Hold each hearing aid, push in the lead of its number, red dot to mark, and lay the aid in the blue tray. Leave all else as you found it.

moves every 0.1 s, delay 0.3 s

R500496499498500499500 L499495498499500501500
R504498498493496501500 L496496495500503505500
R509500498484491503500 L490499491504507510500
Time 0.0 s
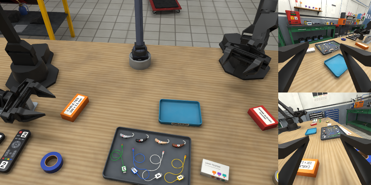C545 R435627365599508486485513402066 L573614390435508424424498565066

R517501498473483506500 L481500484509514517500
R523502498464477507500 L471501478515521523500
R527502498456471507500 L465504476521526525500
R530503497450467506460 L462507477527530523460
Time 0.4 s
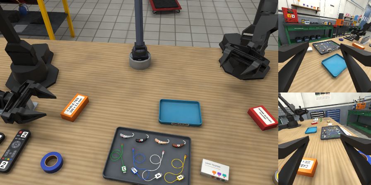C545 R436628365599510493493500400066 L571617388430508429429487569066

R532503497446464504460 L462510477532532519500
R533503497445462501460 L463511477537532514500
R533503497445460498460 L462512477540532507500
R533504496446459496500 L461512478543531501500
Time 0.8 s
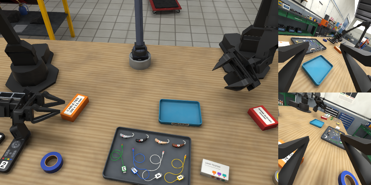C545 R445630365596520519527452417057 L559620382410505456460448575056

R533503495447458493500 L461511479545530494500
R534502495449457491500 L461510482545528488500
R534501494450455489500 L467508486538523486500
R534500493452454488500 L476505489526516487500
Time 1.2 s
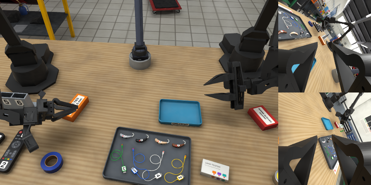C545 R455632364583537543549416477021 L548626375401513492485412546026

R534500492453452487500 L484501492515511491500
R534499492455452486500 L490497494508507495500
R534498492456450485500 L493495495504504497500
R535498491458449485500
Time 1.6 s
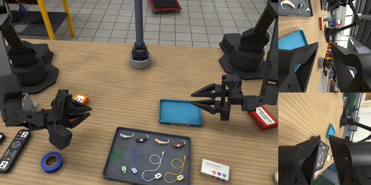C545 R465635363562555556532417546017 L540630371405526520477404513026

R535497491459448485500 L496493498
R535497491461447485500
R536496491462446485500
R536496491464445486500
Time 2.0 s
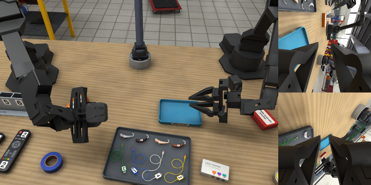C545 R475636361540573555482448583017 L539631371407528524473404509026

R536495491465445487500
R536495492466444488500
R537494491467444489500
R539493489467443490500
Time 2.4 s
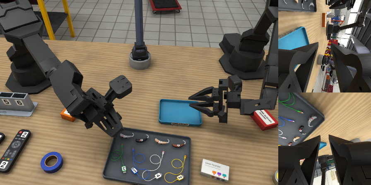C545 R485638358522588542427486567017 L539631371407528524473404509026

R541492488467443491500
R542492489467442493500
R543491490467442495500
R543491491468442497500
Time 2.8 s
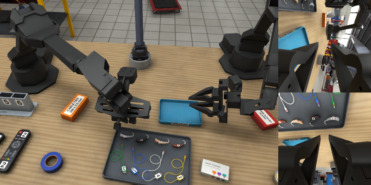C545 R496639355511597520401510508017 L539631371407528524473404509026

R539500492471449498500
R531515492477460499500
R522521492484474499500
R512520494491486500500
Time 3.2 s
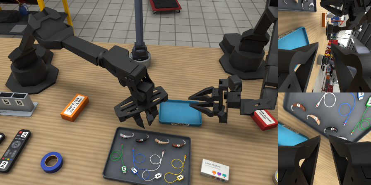C545 R508641353509599494418504443017 L539631371407528524473404509026

R505512496496494500500
R503505499
hold
hold
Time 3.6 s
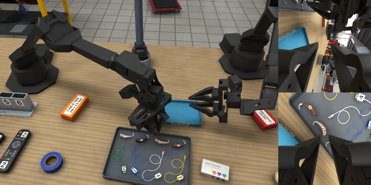C545 R513649351511598484433495426017 L539631371407528524473404509026

hold
R503494501
hold
R503498500499500498500
R504505499500502497500
R504510498
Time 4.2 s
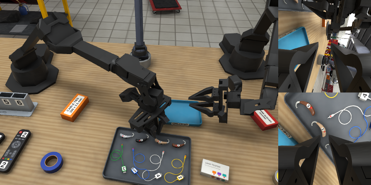C545 R513650351511598484433495426017 L539631371407528524473404509026

R503511497
R502508496
R501504496
R501502497
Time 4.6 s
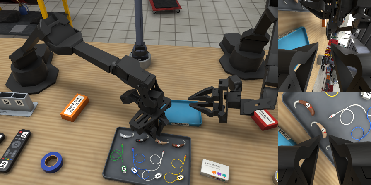C545 R514654351512598484432496426017 L539631371407528524473404509026

R500501497
R500500497500502499500
R499500498
R499500498
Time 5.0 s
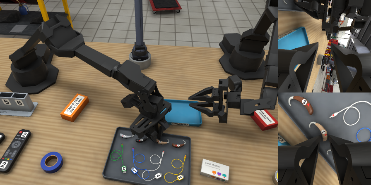C545 R514657351512598484432496426017 L539631371407528524473404509026

hold
R499500498500501500483
hold
hold
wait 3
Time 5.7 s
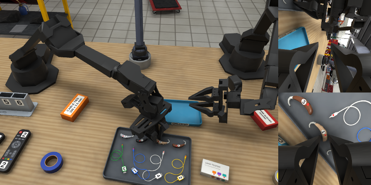C545 R514657351512598484432497427017 L539631371407528524473404509026

hold
hold
hold
hold
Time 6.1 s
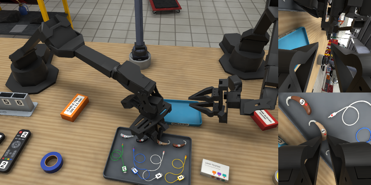C545 R514657351512598484432496427010 L539631371407528524473404509026

R504483500499500498500
R508467502498499496500
R509453510497498493500
R512440519496495489500 L495493498
R516432533494492483500 L488494497498500502500
R517435544493489480500 L479495495497499503500
